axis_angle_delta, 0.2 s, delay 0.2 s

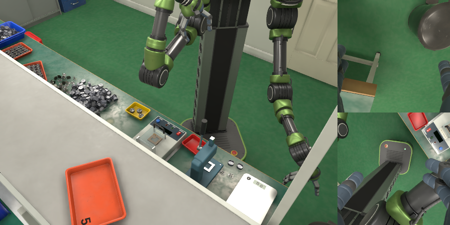R 288 -243 585, 6 26 -96, 20 -95 -24, 87, tips 0 -53 145, 12 52 146, -12 50 147. L 716 221 -16, 4 -1 -100, 54 84 1, 126, tips 0 75 145, 12 -74 147, -12 -74 147. Camera 1343 -483 1201, -70 8 -71, 11 99 0

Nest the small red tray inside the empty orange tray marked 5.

right position: 9.2 1.7 -5.0; rotation: 0.72 -0.68 -0.10 18.0; gripper: 5.1; thumb: 0.0 1.9 0.0; index: 0.0 -1.9 0.0; middle: 0.0 -1.9 0.0
left position: 0.0 0.0 0.0; rotation: -0.63 -0.77 0.09 0.1
